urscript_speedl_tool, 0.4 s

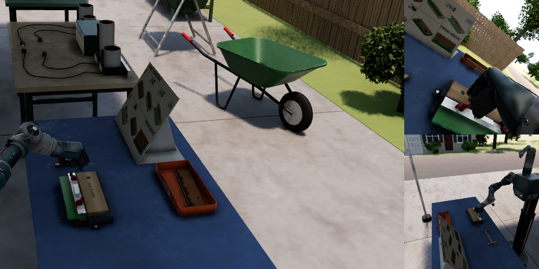R -336 912 1569, 29 94 19, 89 -34 31, 0, tips 21 44 80, 17 48 124, 6 43 75, -10 40 67, -22 39 60. Base. Camera 999, 4 43 90, 100 -8 0

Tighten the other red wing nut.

speedl(in_tool([0.001, -0.004, 0.011, 0.00, 0.00, 0.00]), a=5)
rq_move(255)
set_thumb([0.000, 0.000, 0.000])
set_index([0.000, 0.000, 0.000])
set_middle([0.000, 0.000, 0.000])
set_ring([0.000, 0.000, 0.000])
set_little([0.000, 0.000, 0.000])
set_base([0.000, 0.000, 0.000])
